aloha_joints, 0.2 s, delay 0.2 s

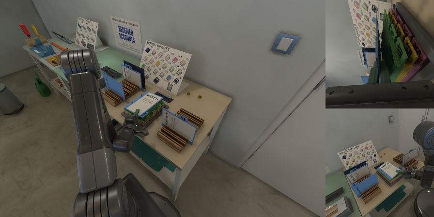R joints 27 65 119 27 -90 -94, 402 -353 858, 59 -80 -6, -12 -1 -99, 3. Torso joints 419. Base. Head -44 45. Camera -110 -58 1462, 50 -49 -71, -70 -72 0
[0.474, 1.131, 2.078, 0.463, -1.568, -1.646, 0.03, 0.419, 0.000, 0.000, 0.000, -0.773, 0.787]

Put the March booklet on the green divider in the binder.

[0.472, 1.131, 2.077, 0.466, -1.571, -1.646, 0.17, 0.419, 0.000, 0.000, 0.000, -0.772, 0.787]
